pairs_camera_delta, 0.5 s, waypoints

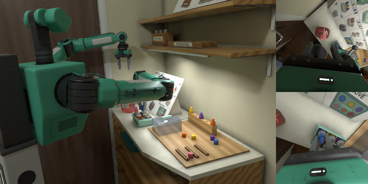R 30 105 1448, 6 97 25, 82 9 -56, 24. L -95 -171 1565, 7 97 25, 90 5 -44, 64. Base. Camera 1347, -6 -97 -25

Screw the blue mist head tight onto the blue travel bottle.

R: position x=+2 y=+7 z=+1 rotation rx=+3.7 ry=+63.4 rz=+15.7 grip=-23 | L: position x=+1 y=+0 z=+1 rotation rx=+0.0 ry=+0.0 rz=+0.1 | base forward=+0 left=+0 turn_left=+0.0
